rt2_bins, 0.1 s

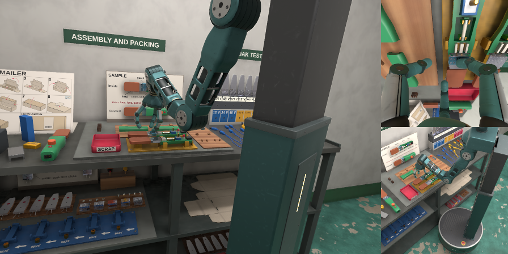R 502 -41 71, 8 17 -98, -56 82 9, 59, tips 0 -38 152, 31 18 151, -33 19 152. Base. Camera -313 537 357, 67 -70 -27, -70 -71 8

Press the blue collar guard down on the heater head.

0 128 128 125 128 128 128 152 128 128 128 128 128 128 128 128 128 128 128 128
